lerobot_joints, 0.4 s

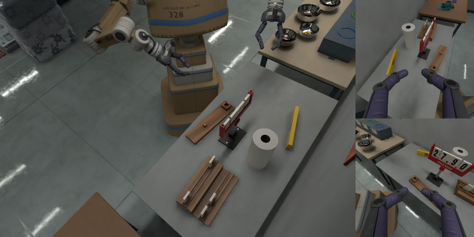R joints 81 35 -55 107 -71 4 170, 433 -53 933, 17 74 -65, 98 -18 5, 27, tips 0 -22 146, 0 22 147. L joints 149 69 -116 139 -64 -3 -128, 421 298 982, 66 -25 -71, -35 -94 0, 28, tips 0 23 146, 0 -22 146. Torso joints 364. Base. Camera 1202 -93 1706, -55 -3 -83, 10 99 -10
{"right_j1.pos": 81.4, "right_j2.pos": 35.0, "right_j3.pos": -54.6, "right_j4.pos": 107.3, "right_j5.pos": -70.8, "right_j6.pos": 4.4, "right_j7.pos": 169.8, "right_grip.pos": 22, "right_thumb_x.pos": 0.0, "right_thumb_y.pos": -22.2, "right_thumb_z.pos": 146.1, "right_index_x.pos": 0.0, "right_index_y.pos": 21.6, "right_index_z.pos": 146.7, "left_j1.pos": 149.1, "left_j2.pos": 69.2, "left_j3.pos": -115.9, "left_j4.pos": 139.2, "left_j5.pos": -63.8, "left_j6.pos": -2.9, "left_j7.pos": -127.9, "left_grip.pos": 22, "left_thumb_x.pos": 0.0, "left_thumb_y.pos": 22.6, "left_thumb_z.pos": 146.1, "left_index_x.pos": 0.0, "left_index_y.pos": -22.1, "left_index_z.pos": 146.5, "t1.pos": 364.2, "forward.pos": 0.0, "left.pos": 0.0, "turn_left.pos": 0.0}

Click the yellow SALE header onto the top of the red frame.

{"right_j1.pos": 81.4, "right_j2.pos": 35.0, "right_j3.pos": -54.6, "right_j4.pos": 107.3, "right_j5.pos": -70.9, "right_j6.pos": 4.4, "right_j7.pos": 169.8, "right_grip.pos": 22, "right_thumb_x.pos": 0.0, "right_thumb_y.pos": -22.2, "right_thumb_z.pos": 146.1, "right_index_x.pos": 0.0, "right_index_y.pos": 21.5, "right_index_z.pos": 146.8, "left_j1.pos": 149.1, "left_j2.pos": 69.4, "left_j3.pos": -115.9, "left_j4.pos": 139.2, "left_j5.pos": -63.9, "left_j6.pos": -2.9, "left_j7.pos": -128.0, "left_grip.pos": 22, "left_thumb_x.pos": 0.0, "left_thumb_y.pos": 22.6, "left_thumb_z.pos": 146.1, "left_index_x.pos": 0.0, "left_index_y.pos": -22.3, "left_index_z.pos": 146.6, "t1.pos": 364.1, "forward.pos": -4.5, "left.pos": 6.8, "turn_left.pos": -0.7}
